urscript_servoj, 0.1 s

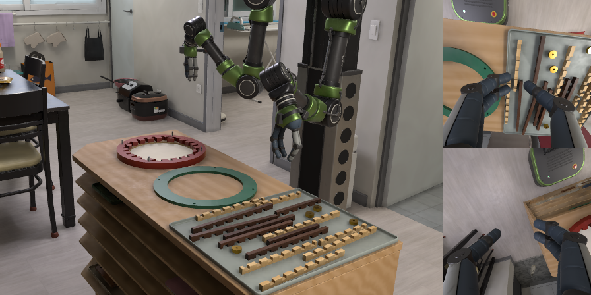R joints 56 -2 140 -31 -107 -148, 219 -520 1061, 0 0 -100, 27 96 0, 54, tips 0 -36 145, 12 35 147, -12 35 147. L joints 13 4 120 -41 -107 -122, 445 375 998, 0 0 -100, 1 100 0, 21, tips 0 19 146, 12 -18 147, -12 -18 147. Torso joints 691. Base. Camera 1503 1486 1527, -56 -76 -32, -81 58 3
servoj([0.9763, -0.0434, 2.4483, -0.5357, -1.8644, -2.5753]) # right
rq_move(146) # right
set_thumb([0.000, -0.036, 0.145]) # right
set_index([0.012, 0.035, 0.147]) # right
set_middle([-0.012, 0.035, 0.147]) # right
servoj([0.2262, 0.0743, 2.0863, -0.7141, -1.8743, -2.1236]) # left
rq_move(213) # left
set_thumb([0.000, 0.019, 0.146]) # left
set_index([0.012, -0.018, 0.147]) # left
set_middle([-0.012, -0.018, 0.147]) # left
set_torso([0.691])
set_base([0.000, 0.000, 0.0000])

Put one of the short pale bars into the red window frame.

servoj([0.9758, -0.0499, 2.4464, -0.5347, -1.8572, -2.5705]) # right
rq_move(147) # right
set_index([0.012, 0.035, 0.146]) # right
set_middle([-0.012, 0.035, 0.146]) # right
servoj([0.2277, 0.0710, 2.0827, -0.7121, -1.8683, -2.1197]) # left
set_thumb([0.000, 0.020, 0.146]) # left
set_index([0.012, -0.019, 0.147]) # left
set_middle([-0.012, -0.019, 0.147]) # left
set_torso([0.666])
set_base([0.000, 0.000, -0.0003])
